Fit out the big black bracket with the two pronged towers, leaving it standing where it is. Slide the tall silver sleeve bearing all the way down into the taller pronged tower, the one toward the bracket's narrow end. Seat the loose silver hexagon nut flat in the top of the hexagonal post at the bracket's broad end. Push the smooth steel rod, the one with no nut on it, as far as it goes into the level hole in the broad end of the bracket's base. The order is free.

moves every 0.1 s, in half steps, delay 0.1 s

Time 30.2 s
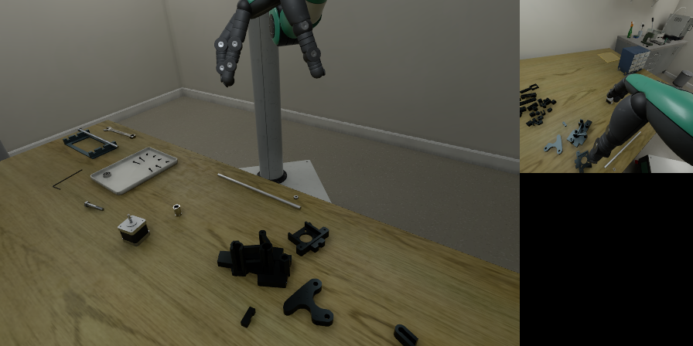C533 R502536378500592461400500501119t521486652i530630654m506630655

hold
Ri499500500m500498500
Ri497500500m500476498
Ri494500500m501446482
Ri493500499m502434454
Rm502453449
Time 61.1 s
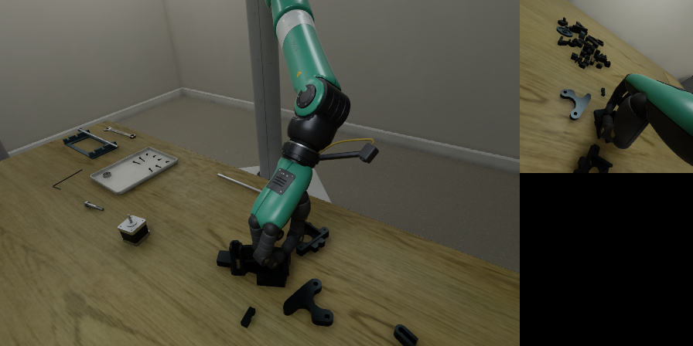C533 R501608346497600496428495431000t524544633i528569635m509555581

Rt500501500i500499500
Rt500499500i500501500
Ri500502500
Rt500497500i500503500
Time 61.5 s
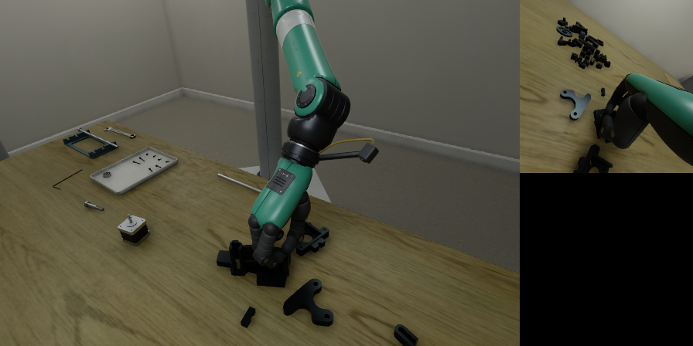C533 R501608346497600496428495431000t524544633i527569636m509555581

Rt500493500i499508500m500499505
Rt500494500i499508500m500500507
Rt500497500m499500508
Rm499500507
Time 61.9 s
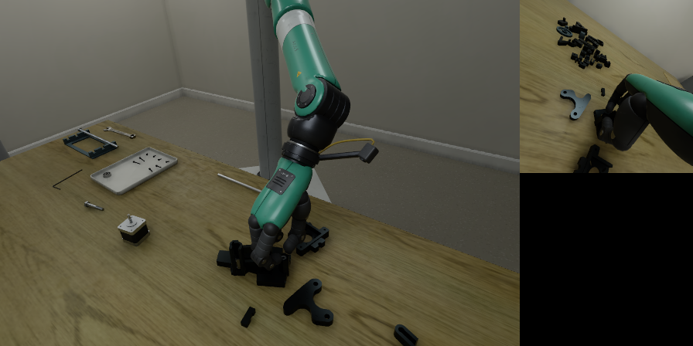C533 R501608346497600496428495431006t524539633i527576635m509554585

hold
Rm500500503
hold
R500498500
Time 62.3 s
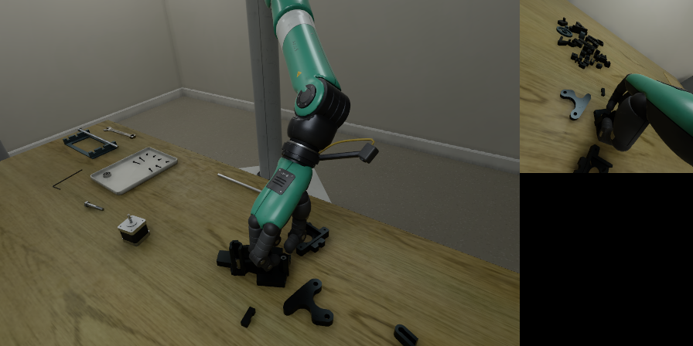C533 R501608346497600496428495431008t524538633i526578636m508554592

R500488500
R500478500
R499466502
R500458500
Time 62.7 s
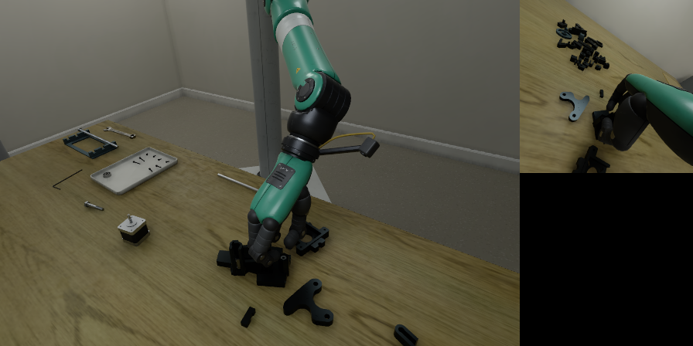C533 R501604346497600496428495431008t524538633i526578636m508555592

R500462500
R500470500
R500482500
hold
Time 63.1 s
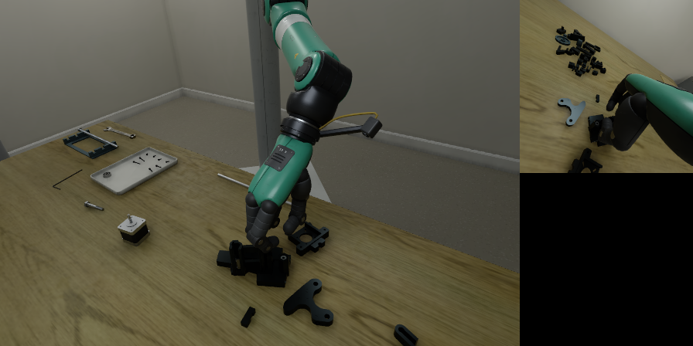C533 R501597346497600496428495431008t524538633i526578636m508555592

hold
R496494517
R493488534
R488490552501500498500
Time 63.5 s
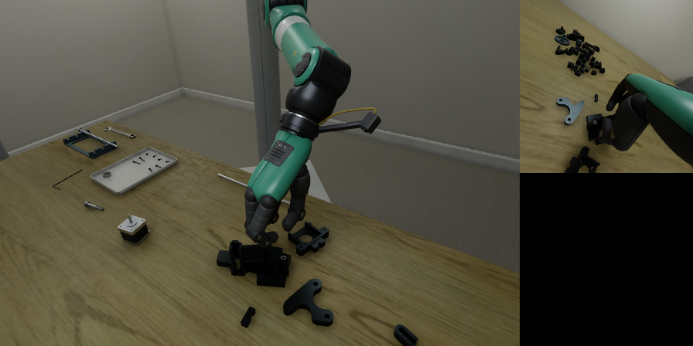C533 R500596348497600496428495431008t524538633i526578636m508555592

R485490567500500497500
R479496586500498497500
R478504597501496496500
R478508602502496494500
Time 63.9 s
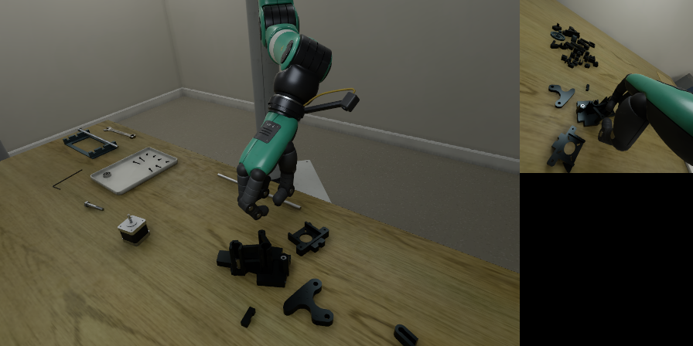C533 R497594364499600495428496430008t524538633i526578636m508555592

R476506600499498494500
R475506602499498494500
R477508603502498494500
R476510600502498494500
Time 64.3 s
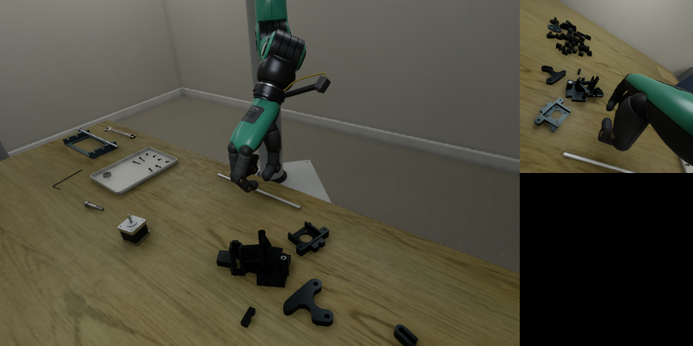C533 R492595387503600494430498429008t524538633i526578636m508555592

R478516594501496496500
R482534578
R487552557501500498500
R491560538501500498500
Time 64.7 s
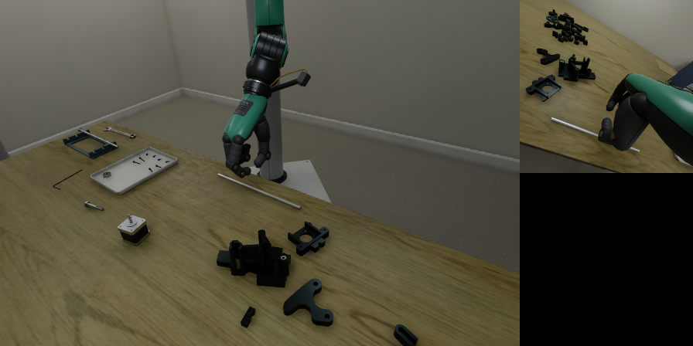C533 R488600405506600494431500427008t524538633i526578636m508555592

R494558525
R497546515
R498532510
R499516504
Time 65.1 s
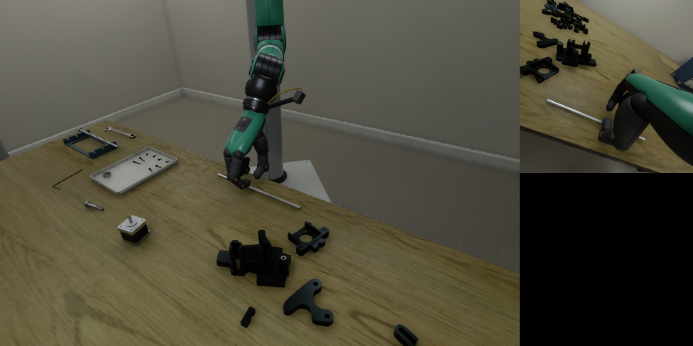C533 R487612410507600494431501427008t524538633i526578636m508555592

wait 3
R500498500
hold
R500498500
hold
hold
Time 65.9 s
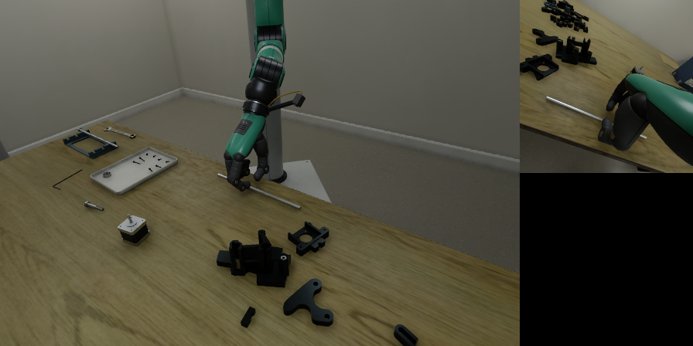C533 R487613411507600494431501427008t524538633i526578636m508555592

hold
R499512502500498500500
R500524503
R500526503
R502520501
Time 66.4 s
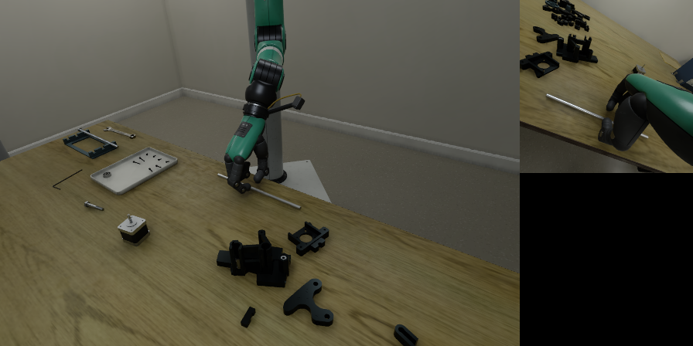C533 R487615411507600495432501427008t524538633i526578636m508555592

R500512500
hold
hold
hold
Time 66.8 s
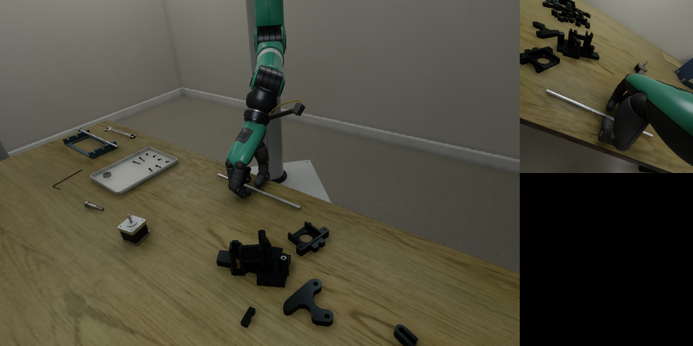C533 R487618411507600494432501427008t524538633i526578636m508555592

Rt500505500i500495500
hold
Ri501495500
Rt500503500i501495500
Ri501495500
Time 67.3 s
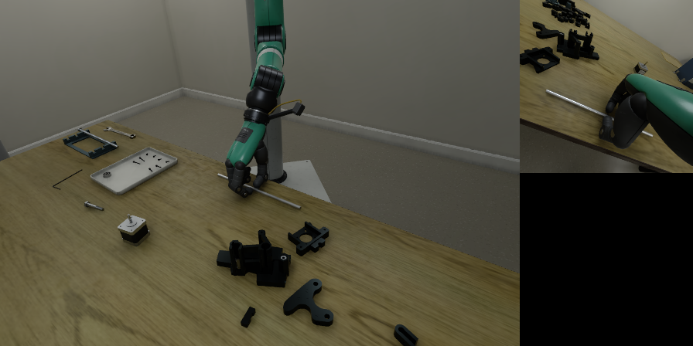C533 R487618411507600494432501427001t524543633i527573636m508555592

Rt500503500i500495500
Rt500504500i500495500
Rt500504500i500496500
Rt500500499i500499499
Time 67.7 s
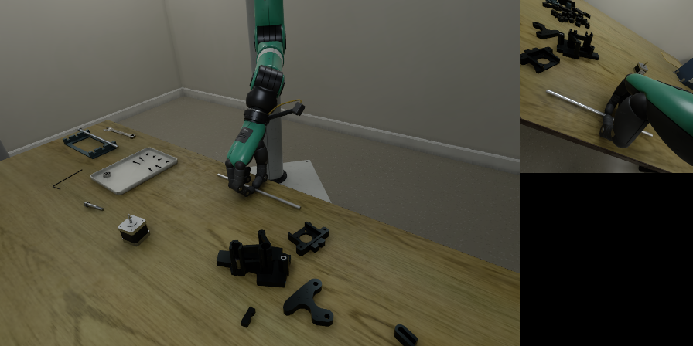C533 R487618411507600494432501427000t524546634i527568636m508555592

Rt501502498i501497497m500500498
Rm500499496
Rt500505498i501494497
Rt500506498m500500496
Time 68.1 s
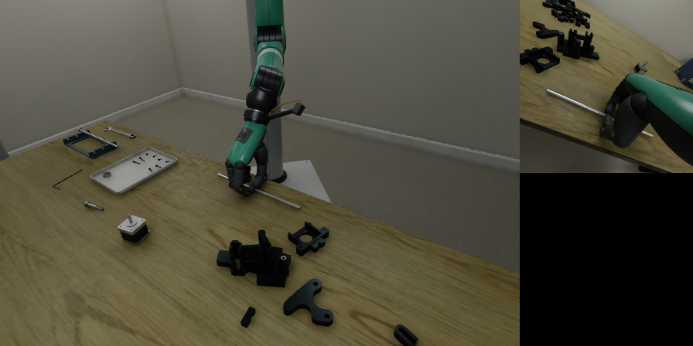C533 R487618411507600494432501427000t525546633i528567635m508554590

R500492500i501493497m500500496
R500482500t501507497m500500496
R500474500i502492496m500500496
R500468500t501508496m500500496
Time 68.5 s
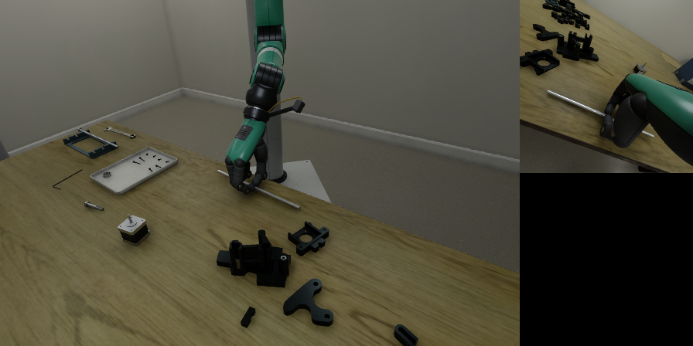C533 R487616411507600494432501427000t524546633i527567636m508554585

R501458498
R505446493500498500500t501509496i501491495m500501497
R520448475498494496500
R541462448499488492500
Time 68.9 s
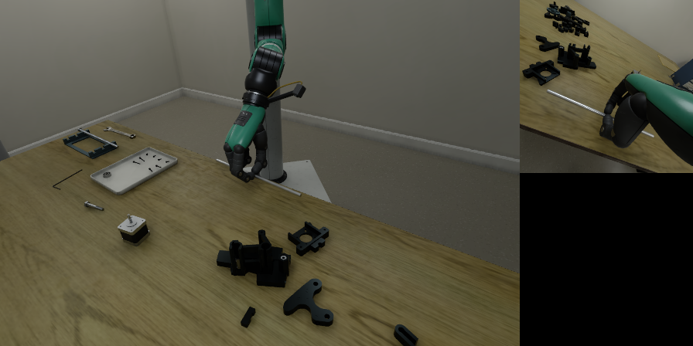C533 R488606410507600494433500426000t524546633i528567636m509555581

R555478429497484490500m500501498
R561486420494482488500
R563490420495480487500
R565490418495480487500
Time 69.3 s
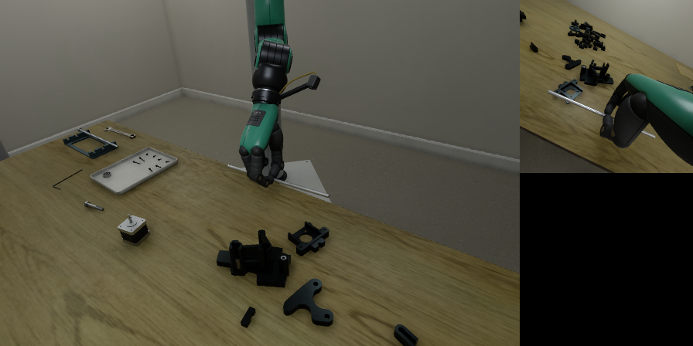C533 R500602394516598492442503418000t524546633i527567636m509556578

R565490418492482487500
R563492420492482487500
R563492420495482487500
R563490417495482487500
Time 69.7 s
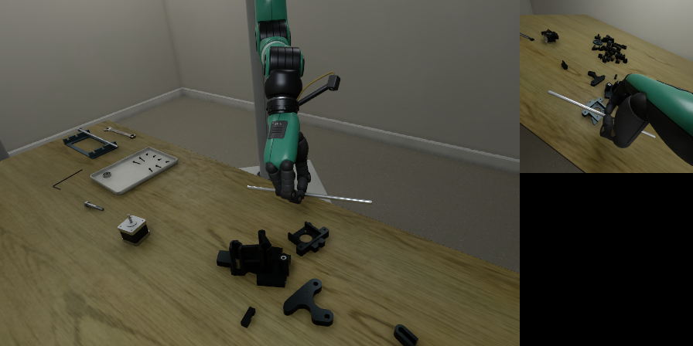C533 R515600376526596492455504411000t524546633i527567636m509556578

R563490417492482487500
R562490419492482487500
R561490420492482487500
R561490420492482487500
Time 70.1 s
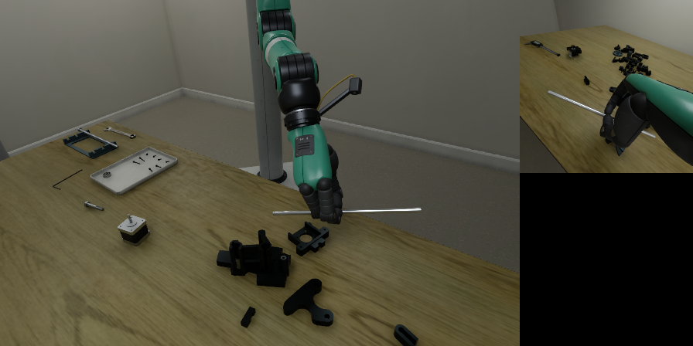C533 R529598358536593492469504405000t524546633i527567636m509556578

R551498431494484488500
R532508447496488492500
R510518468496494495500
R492522487
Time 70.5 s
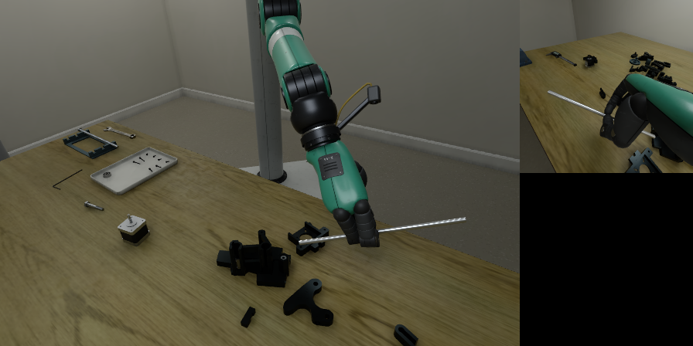C533 R539598345543590494480503402000t524546633i527567636m509556578

R486518500498500499500
R492508501
hold
hold
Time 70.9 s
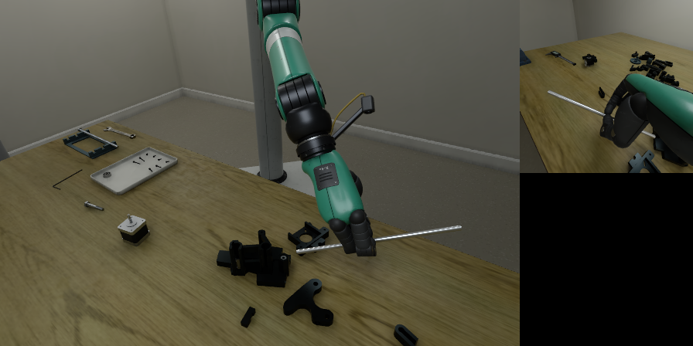C533 R537601344543590493480502402000t524546633i527567636m509556578

hold
hold
R497508505499500494500
R493514510498500489500
R492518511498498486500
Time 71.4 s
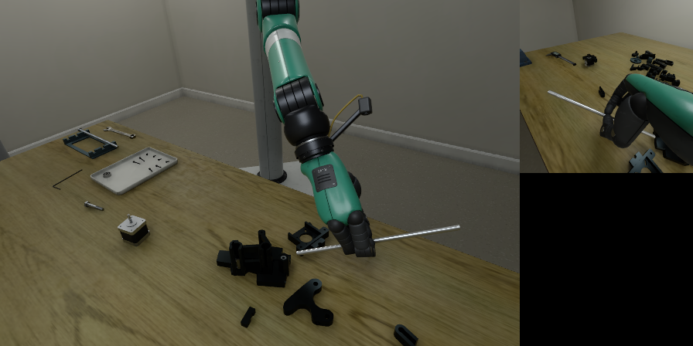C533 R537603345546589493480502402000t524546633i527567636m509556578

R491514509496498485500
R487514508498500489500
R485510507499500494500
R488506504
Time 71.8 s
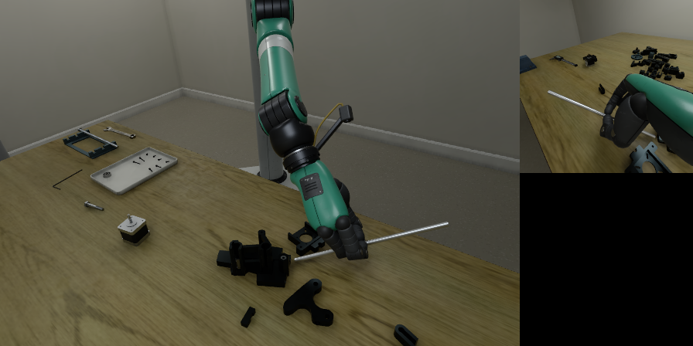C533 R535606347553584492481502402000t524546633i527567636m509556578

R492502501
R494500501
R494498501
hold
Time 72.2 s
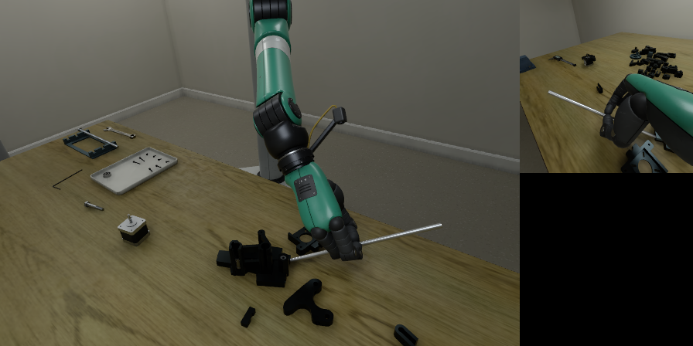C533 R533606347554584492481502402000t524546633i527567636m509556578

hold
R499498502
R499496502
R497494500
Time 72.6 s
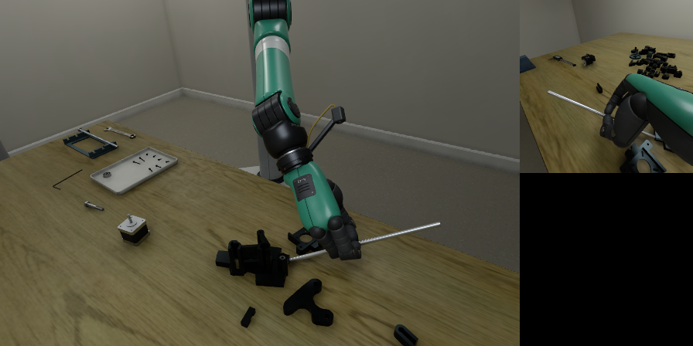C533 R533606347554584492481502402000t524546633i527567636m509556578

R498498499500500503500
R506512499502500514500
R514526498505500528500
R514532498505500535500
